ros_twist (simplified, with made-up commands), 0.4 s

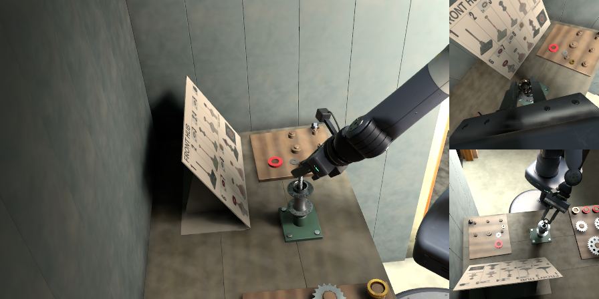R 426 232 995, 69 3 -72, 4 -100 0, 28. Camera -61 926 1727, 58 -54 -62, -73 -68 -9

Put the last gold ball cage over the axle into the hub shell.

twist: {linear: {x: -0.001, y: 0.000, z: -0.044}, angular: {x: 0.00, y: 0.00, z: 0.00}}
gripper: {position: 0.025}
